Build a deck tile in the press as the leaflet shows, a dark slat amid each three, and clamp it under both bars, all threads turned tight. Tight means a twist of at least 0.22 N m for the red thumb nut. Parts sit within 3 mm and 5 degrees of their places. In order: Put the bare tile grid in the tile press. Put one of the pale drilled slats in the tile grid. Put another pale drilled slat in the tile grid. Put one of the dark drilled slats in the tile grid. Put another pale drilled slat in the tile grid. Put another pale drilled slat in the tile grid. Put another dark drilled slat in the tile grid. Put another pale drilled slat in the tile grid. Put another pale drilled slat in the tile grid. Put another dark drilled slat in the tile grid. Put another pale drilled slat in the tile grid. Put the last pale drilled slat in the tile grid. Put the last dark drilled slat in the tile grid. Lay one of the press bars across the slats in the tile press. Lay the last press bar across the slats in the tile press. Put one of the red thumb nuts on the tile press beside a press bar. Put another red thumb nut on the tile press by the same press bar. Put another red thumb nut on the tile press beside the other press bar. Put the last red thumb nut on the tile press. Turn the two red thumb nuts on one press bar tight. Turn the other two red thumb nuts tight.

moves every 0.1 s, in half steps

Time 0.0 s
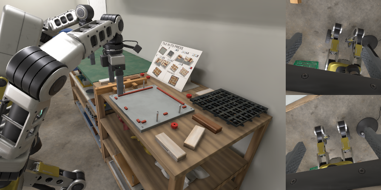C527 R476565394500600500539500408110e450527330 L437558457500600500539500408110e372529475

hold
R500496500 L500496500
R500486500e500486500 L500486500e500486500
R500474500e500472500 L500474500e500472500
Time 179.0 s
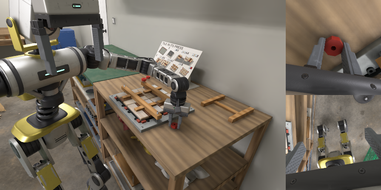C527 R465526340500600500443500418110e396489327 L540623411500600500409500541031e507570475

L498436501500496500500
L494406502500476500500
L490396503500454500500
L485420507500424500500
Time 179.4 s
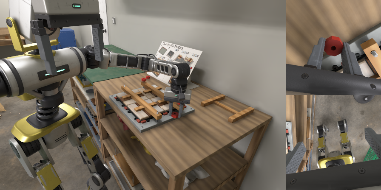C527 R465526340500600500443500418110e396489327 L539608412500600500404500529031e508565475

L480456508501402502500e500482508
L475482508501392502500
L475494508500390500500
L475502508500390500500
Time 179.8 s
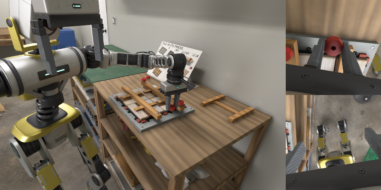C527 R465526340500600500443500418110e396489327 L534599413500600500414500449031e508563478

L478502509501390502500
L477500507501390502500
L475500508500388500500
L475500508500388500500
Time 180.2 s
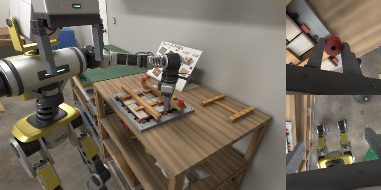C527 R465526340500600500443500418110e396489327 L530599415500600500470500405031e507565481

L478500509500390500500e494498514
L477500507500390500500e495496512
L475500508500390500500e494498514
L477502507501394502500
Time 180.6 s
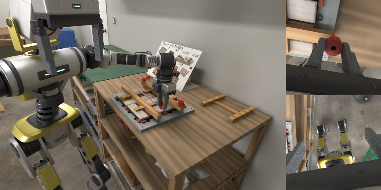C527 R465526340500600500443500418110e396489327 L524599417500600500559500419031e505565484

L479504507501400502500
L483512505500422500500
L489516504500446500500
L494510502500470500500
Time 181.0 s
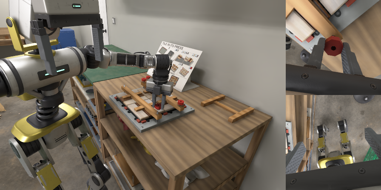C527 R465526340500600500443500418110e396489327 L520601418499600500594501465031e504566486

hold
hold
L500506500
L499512498499500498500
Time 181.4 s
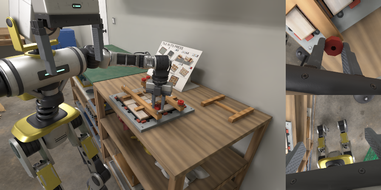C527 R465526340500600500443500418110e396488327 L520602418500600500595500470031e504566486

L499514498
L500514500
L500512500
L500510500
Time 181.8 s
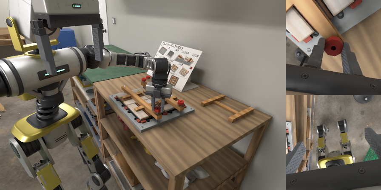C527 R465526340500600500443500418110e396488327 L520605418500600500595500470031e504567486

L500506500
hold
hold
L500500500500550500500
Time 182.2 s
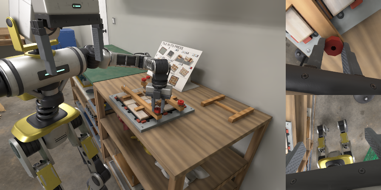C527 R465526340500600500443500418110e396488327 L520606418500600500595500470031e503567486

L500500500500600500500
L500500500500618500500
L501500502500618500500
L501500502500618500500e501490502
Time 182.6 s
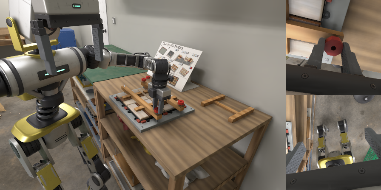C527 R465526340500600500443500418110e396488327 L520606418500600500544500410031e503567487

L501500502500618500500
L501500502500618500500
L501500502500620500500
L501500502500620500500
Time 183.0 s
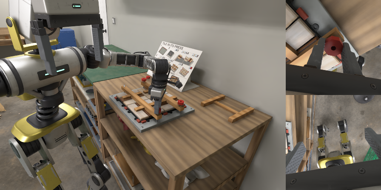C527 R465526340500600500443500418110e396488327 L520606418500600500458500409031e503565487

L500500500499618498500
L500500500499618498500
L500500500500620500500
L500500500499620498500e501490502
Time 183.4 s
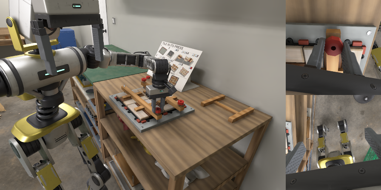C527 R465526340500600500443500418110e396488327 L520606418500600500403500476031e504565487

L500500500499620498500
L500500500499620498500
L500500500499618498500
L500500500499618498500
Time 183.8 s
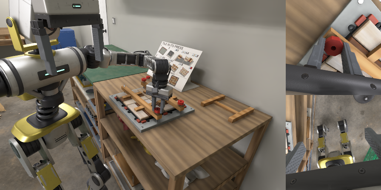C527 R465526340500600500443500418110e396488327 L520606418500600500420500560031e504564487

L500500500499620498500
L500500500499620498500
L500500500499618498500
L500500500499618498500
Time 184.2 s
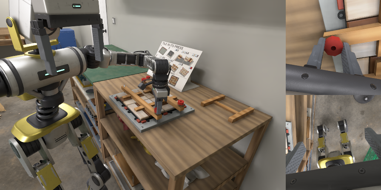C527 R465526340500600500443500418110e396488327 L520606418500600500486500599031e504564487

L500500500499620498500e501490502
L500500500500620500500
L500500500500612500515
L500498500500570500500
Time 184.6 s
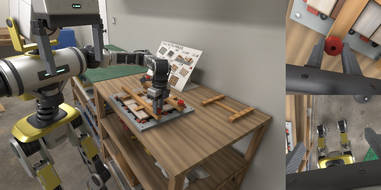C527 R465526340500600500443500418110e396489327 L520606418500600500575500566036e504563487

hold
L500498500500504500500
hold
hold
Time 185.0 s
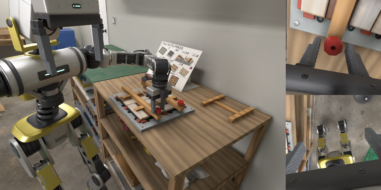C527 R465526340500600500443500418110e396489327 L520606418500600500582500557046e504563487

hold
hold
L500472506500494500500
L498444521500484500506
L497440558500456500500
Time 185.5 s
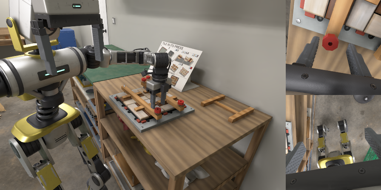C527 R465526340500600500443500418110e396489327 L520598421500600500576500565052e504561488

L497450593500426500500
L496470616500408500500
L494490628500400500500
L494500630500396500500
